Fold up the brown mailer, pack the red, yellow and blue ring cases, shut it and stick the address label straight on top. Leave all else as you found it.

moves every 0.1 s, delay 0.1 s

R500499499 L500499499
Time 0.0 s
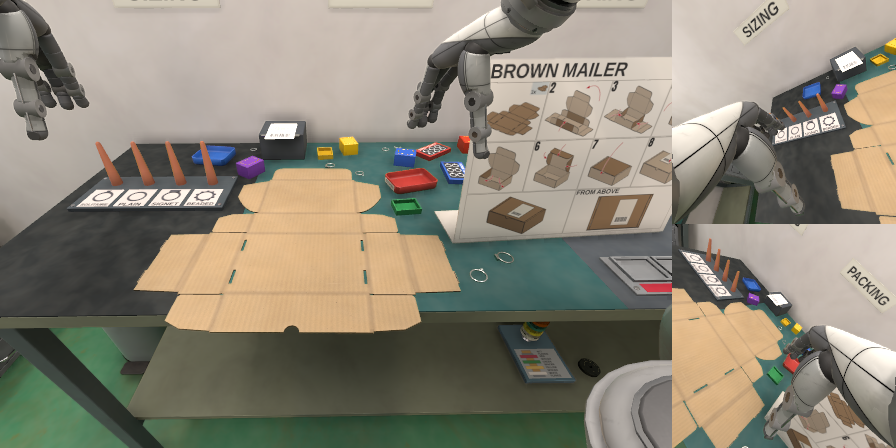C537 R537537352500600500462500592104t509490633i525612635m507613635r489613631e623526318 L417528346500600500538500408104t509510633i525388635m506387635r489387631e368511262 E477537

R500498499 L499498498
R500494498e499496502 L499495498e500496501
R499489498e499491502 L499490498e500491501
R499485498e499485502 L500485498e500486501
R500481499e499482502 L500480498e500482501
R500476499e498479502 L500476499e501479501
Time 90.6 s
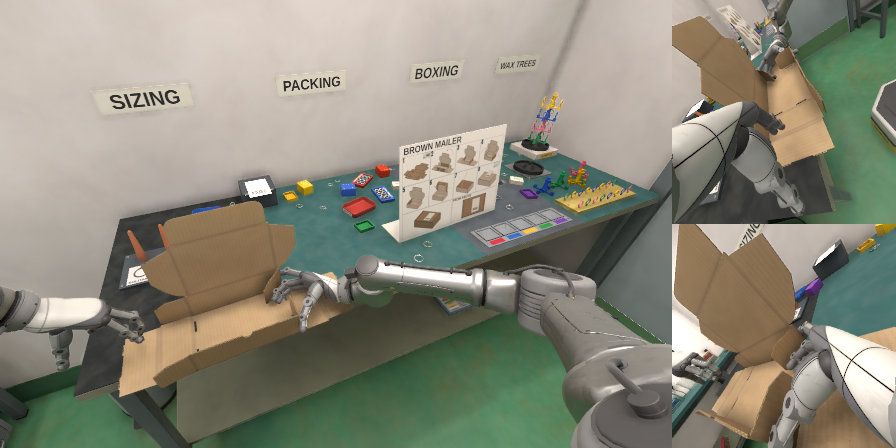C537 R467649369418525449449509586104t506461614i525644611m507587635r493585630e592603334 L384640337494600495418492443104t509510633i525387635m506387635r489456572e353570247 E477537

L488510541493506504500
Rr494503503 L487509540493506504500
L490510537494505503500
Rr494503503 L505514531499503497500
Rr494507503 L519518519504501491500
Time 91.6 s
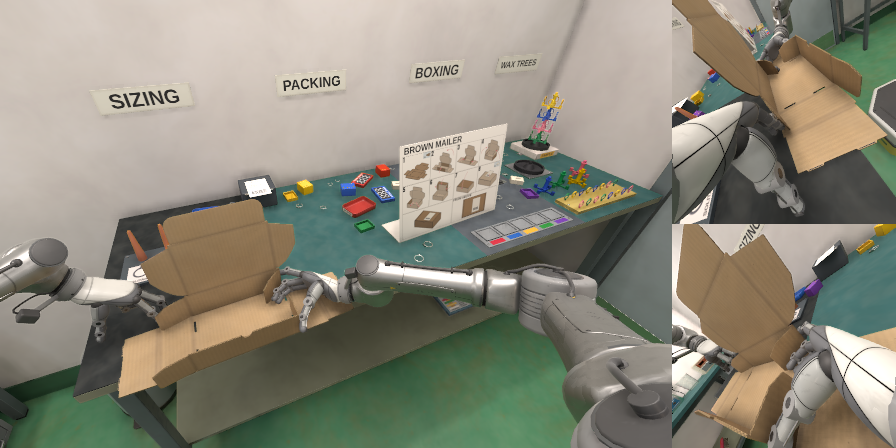C537 R467649369418525449450509586104t506461614i524643611m507586635r493583631e592603333 L387650351501600490413496450104t509510633i525387635m506387635r489456572e362579262 E477537

L530504477512495501500i501500500
L533504484514494504500
L533503491514493506500i502500500
L535503501513493507500
L537502511510494506500i501500500m501500500
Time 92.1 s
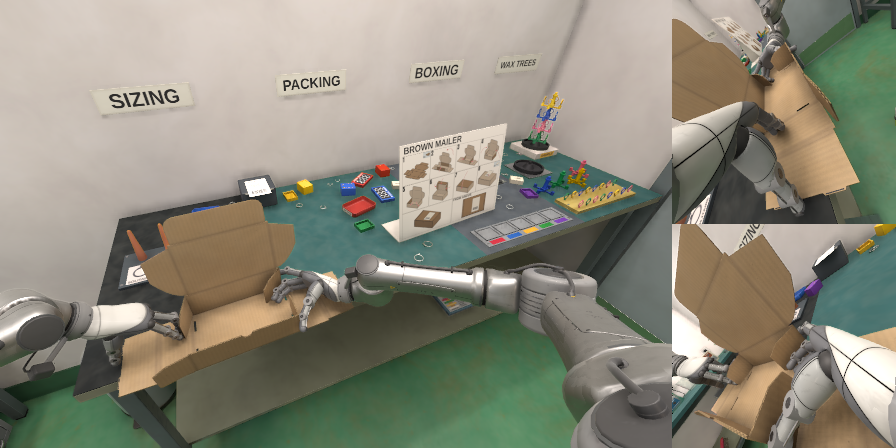C537 R467648369418525449450509586104t506461614i525643611m507587635r493584631e592603333 L401651342496599511419503442104t509510633i526388635m506388635r489456572e354580244 E477537

L533501521506496505500i499500500
L525502528502498504500m501499500
L517502531500499503500
L510502527499500501500
L503501516499500500500
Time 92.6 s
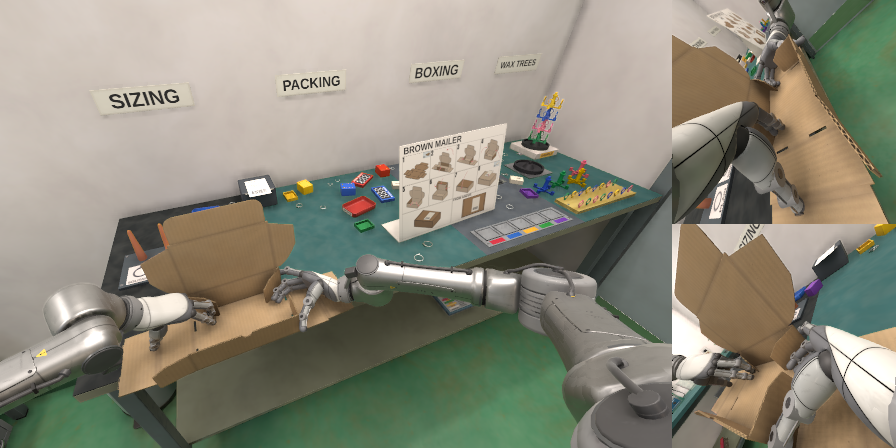C537 R467648369418525449450509586104t506461614i525643611m507587635r493584631e592603333 L415652353486597519422502437104t509510633i525388635m507388635r489456572e361590253 E477537

L500500505
Lm499498500
hold
hold
L490499481502500499500
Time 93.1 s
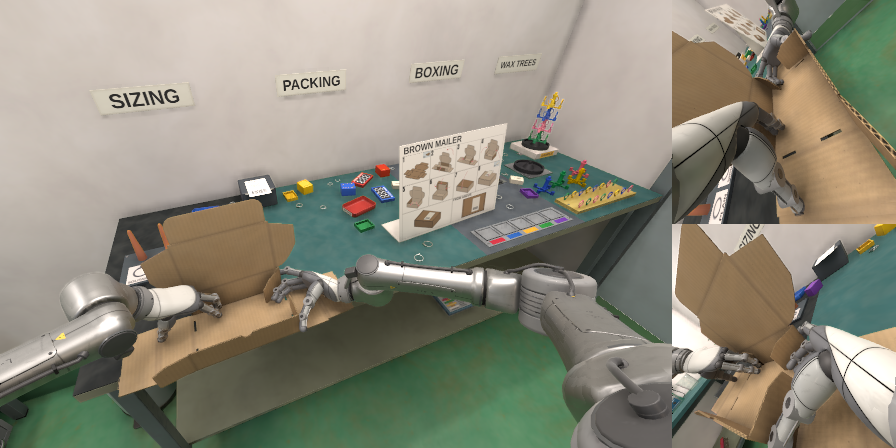C537 R467648369418525449450509586104t506461614i525643611m507587635r493584631e592602333 L417652356486597518422501437104t509510633i525388635m508387635r489456572e363589257 E477537

L480498462502501498500
L466499459498503495500m499500500
L459500472492506492500
L458499490487507491500m500501500
L465497499486507493500
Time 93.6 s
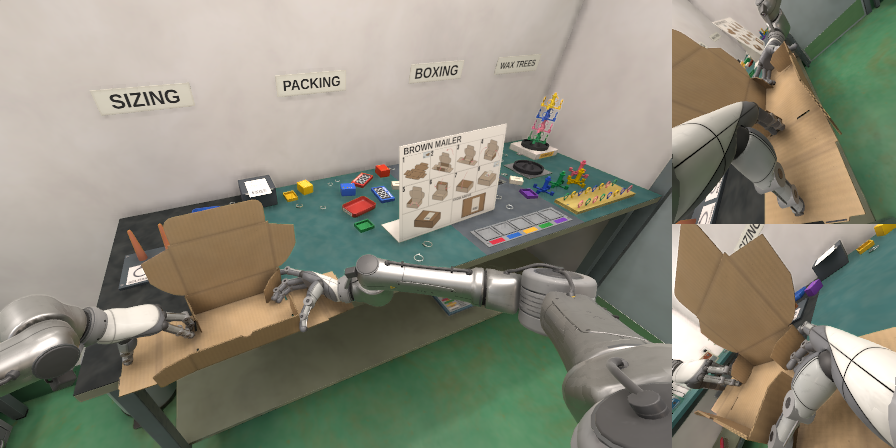C537 R467648369418525449450509586104t506461614i524644611m507587635r493584631e592603334 L403652342495599514419504441104t509510633i525388635m506386635r489456572e354582244 E477537

L480490490488504500500
L492486474492501509500
L496487460497499513500
L497491454502498512500
L499500451507499507500
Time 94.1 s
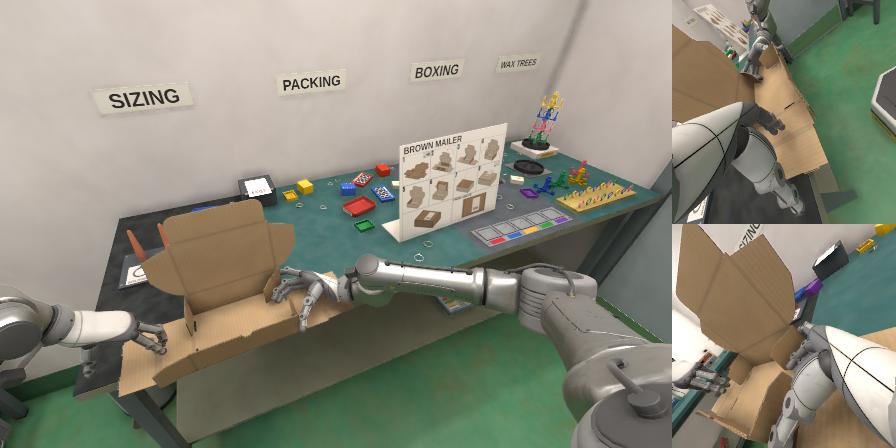C537 R467648369418525449450509586104t506461614i525644611m507586635r493584631e592603333 L395646330486599502418490444104t509510633i525388635m507387635r489456572e351570241 E477537

L503508450511501501500
L510514451514504497500
L516516457515505495500
L525513479510504496500
L527508502
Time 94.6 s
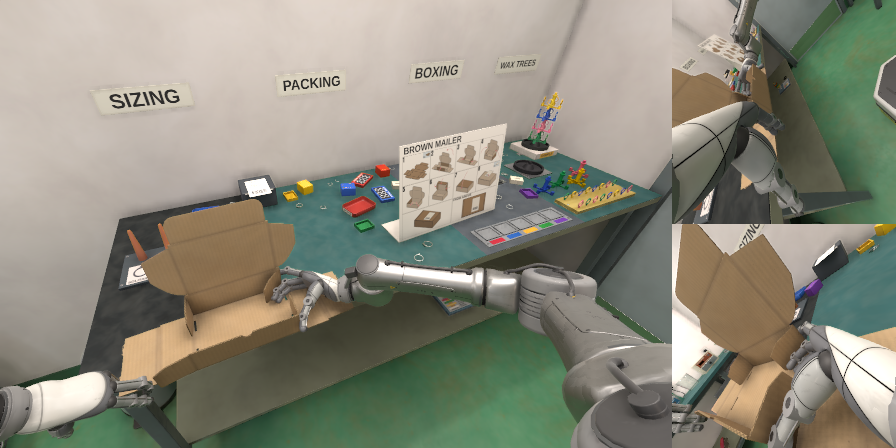C537 R467648369418525449450509586104t506461614i524644611m507587635r493584631e592603334 L402651307487596525415503447104t509510633i525388635m507387635r489456572e348572212 E477537

Rr494503501 L514505522
Rr494505501 L497502531498500499500
Rr493507501 L491499536495500497500
Rr493510502 L495497537492500495500
Rr493513502 L503496536489500493500
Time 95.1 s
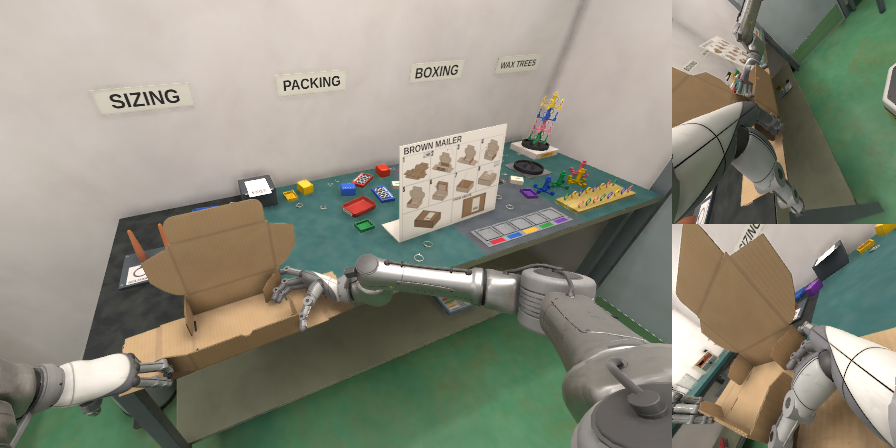C537 R467648369418525449450509586104t506461614i524643611m507586635r493583630e592603333 L403652320491597520415503447104t509510633i525388635m507387635r489456572e348575223 E477537

Rr493515502 L511495534487500492500e508493549
L520495529487500492500e511497547
L527497525489499492500
L531499517493499495500
L532500510496500497500
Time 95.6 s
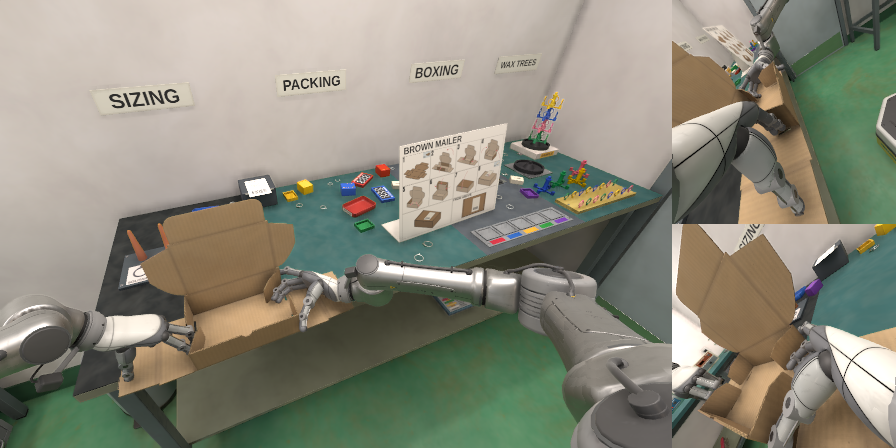C537 R467648369418525449450509586104t506461614i524643611m507586635r493583631e592603333 L413650334504600500416503446104t509510633i525390636m507388635r489456572e353573246 E477537

L529500502i501497499
L523501497i501497499
L514501496i501497499
hold
hold
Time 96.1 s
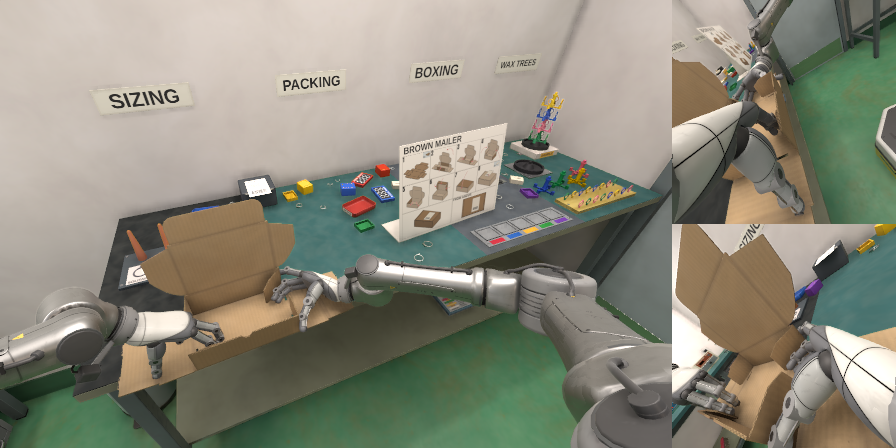C537 R467648369418525449450509586104t506461614i524644611m507586635r493584631e592603333 L425650335505600498416503447104t509510633i525388635m507387635r489456572e356576253 E477537

hold
L479500501t501495501i501505501m500503500
L460499500502500501500t501491501i501509501m500507500
L455500490507500504500t502489501i500512501m500510500
L462502478512500508500t502489500i500511500m500511500e485489461
L472503471515500509500t502491500i500510500m500511500
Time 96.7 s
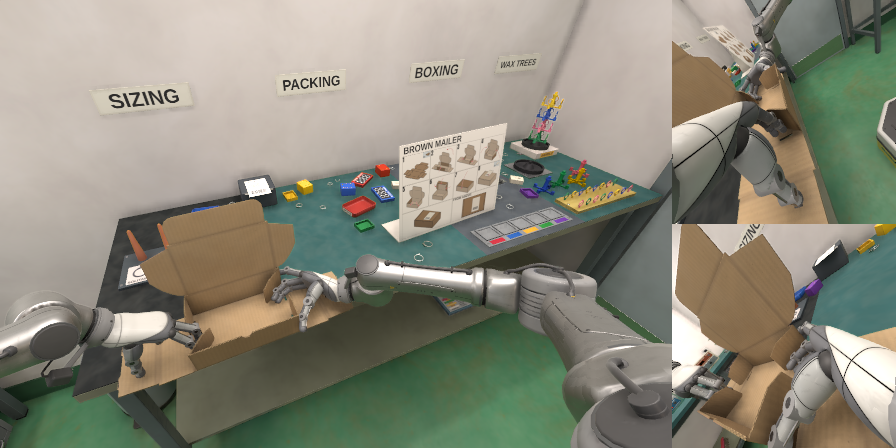C537 R467648369418525449450509586104t506461614i524643611m507586635r493584631e592602333 L412650333503600502416504447090t510502634i526397636m507394635r489456572e353574246 E477537

L480501470516501509500t502491500i500510500m500511500
L484500471516502508500t502491500i500510500m500511500
L486499473517503507500t502490500i500510500m500511500
L489500478517504507500t502490500i500510500m500511500
L493501482517504508500t502490500i500511500m500511500
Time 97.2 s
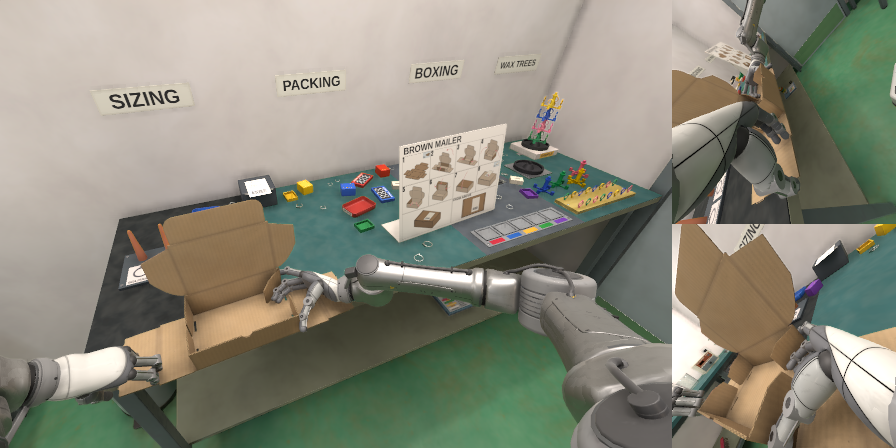C537 R467649369418525449450509586104t506461614i524643611m507586635r493584631e592603333 L401650320489595530414506450059t512487634i526412636m507411635r489456572e348572221 E477537

L496502486517504508500t502491500i500506500m500511500
L497503488517504507500t501492500i500506500m500505500
L498503489517503507500t500497500i500504500m500504500
L498504489517503508500t500497500m500502500
L499506490517501509500t500497499i500504499m500503499
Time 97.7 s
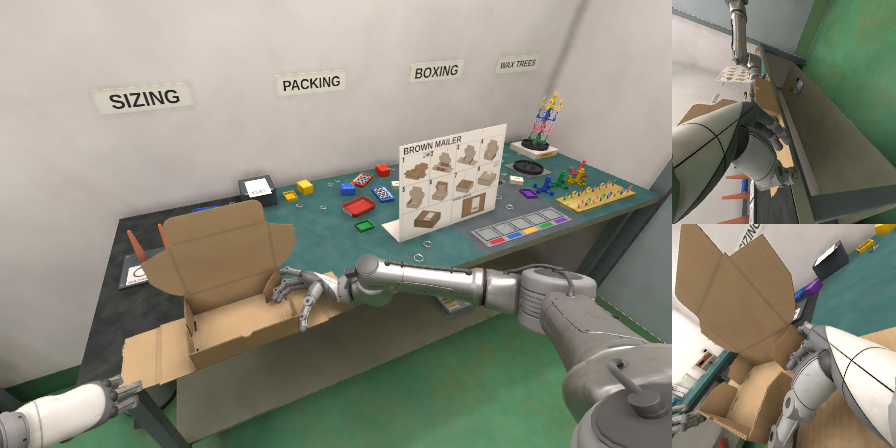C537 R467649369418525449450509586104t506461614i524643611m507586635r493584631e592603333 L398650313480579558409508458035t514475634i526424636m507424635r489456572e351583201 E477537

L500508491516499510500t501490498i499506498m500506498r500500497
L500509491516498510500t500499500i500500499m501500500r500500499
L501512492516498510500m500499501r500500501
L502525494515496511500i501496501m500497501r500500502
L502536498513494510500r500500501
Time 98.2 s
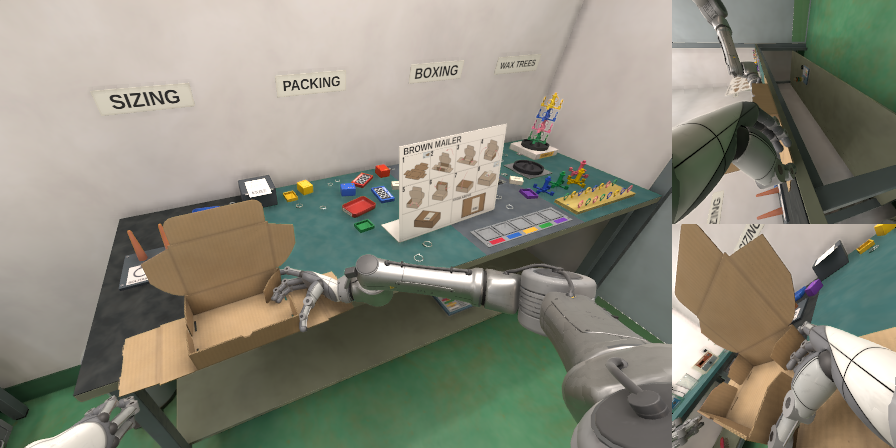C537 R467649369418525449450509586104t506461614i524643611m507586635r493584631e592603334 L398653309469555577408504460028t515471634i525427635m507427635r489457570e365604182 E477537

L500528507508495507500
L496513516
L494503522
L494502521
L496500514
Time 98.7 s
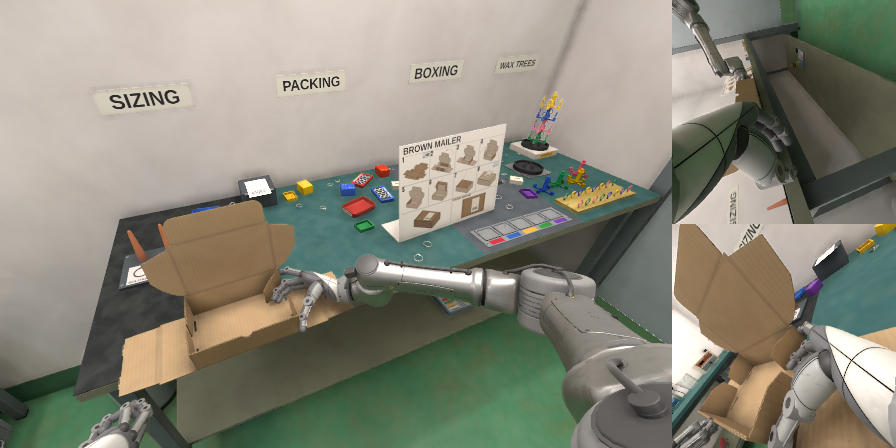C537 R467649369418525449450509586104t506461614i524643611m507586635r493584631e592603334 L396662315459542581410500455031t515472634i526425635m507426635r489456571e380623182 E477537

hold
hold
hold
R499509499496501498500 L500494501501503499500
R499509499494501497500 L499488502502505498500
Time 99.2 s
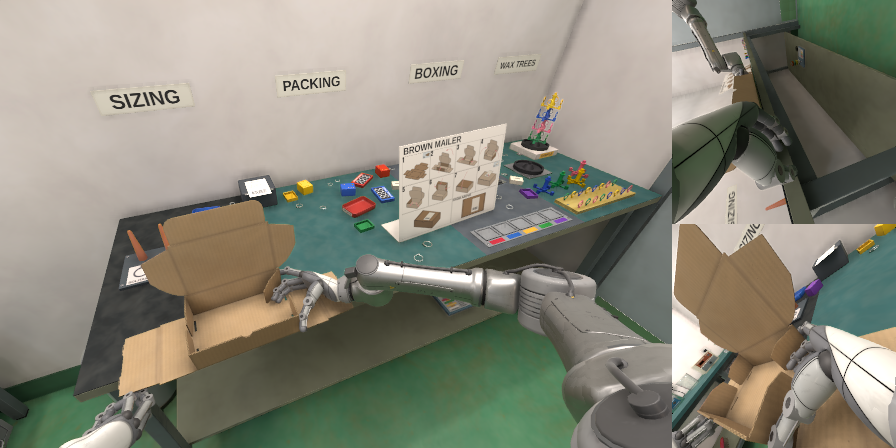C537 R467649369418525449450509586104t506461614i524643611m507586635r493584631e592603334 L395662317459542581411500455031t515472634i526425635m507426635r489456571e379623183 E477537

R499508500494501497500 L499485502502506497500
R499508500494501497500r494503501 L499484503502508497500
Rr494504501 L499484504503512496500
Rr493506500 L499484506503516494500
Rr493509501 L498484506503518492500
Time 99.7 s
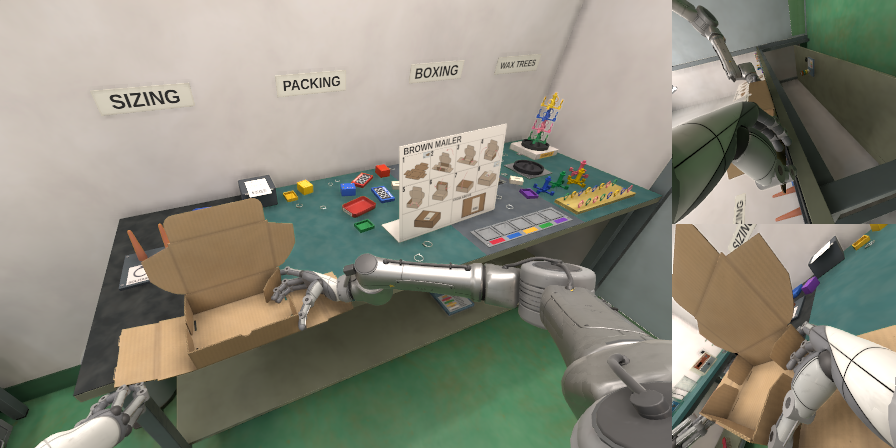C537 R467648370417524449451513586104t506460614i525643611m507586635r493583631e592600335 L396655319473540587405506468031t515472634i526425635m507426635r489456571e370613186 E477537

Rr493512501 L498483507502518491500
Rr493514501 L502482509501517490500
L506480512498517490500
L509478514495516489500m500499501
L511477516493514488500
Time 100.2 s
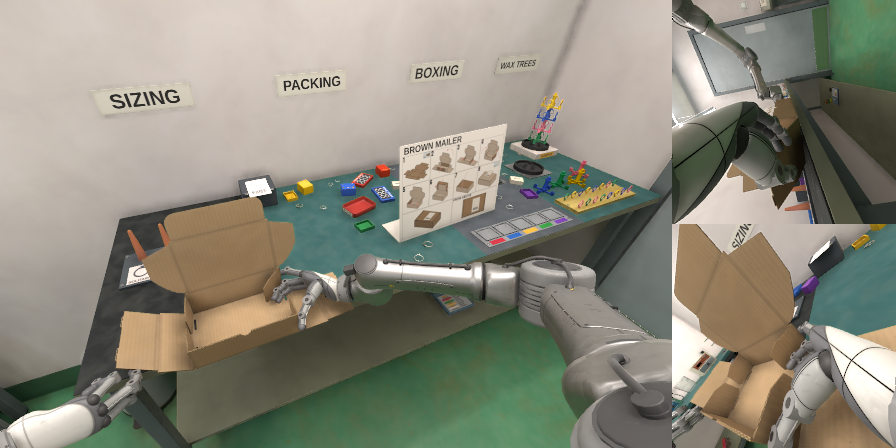C537 R467648369417524449451514586104t506461614i525644611m507587635r493584630e592600335 L399646323507540592402522498031t515472634i526425635m507426635r489457571e356596200 E477537

Rr494503501 L514479519489510487500
Rr494504502 L515483521485506488500m499500500
Rr493506502 L514486521483502490500
Rr493508502 L512488520482500492500
Rr493509501 L511489519481499493500
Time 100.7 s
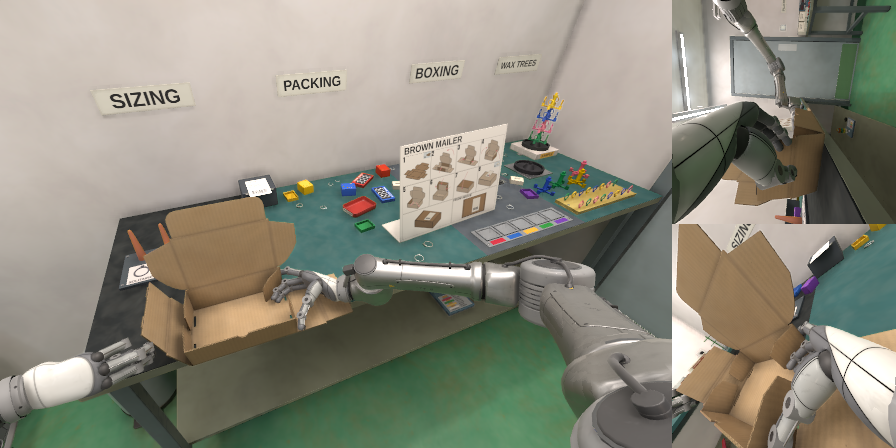C537 R467648369417524450452514586104t506461614i524644611m507586635r493584631e592599335 L406637331530553579409542506031t515473634i526425635m507425636r489457571e351585218 E477537

Rr493510501 L510490518481498494500
Rr493511500 L512491516481496496500
Rr493512499 L513492514480496498500
L515493513480496499500
R502509499r493512499 L515493514480496501500
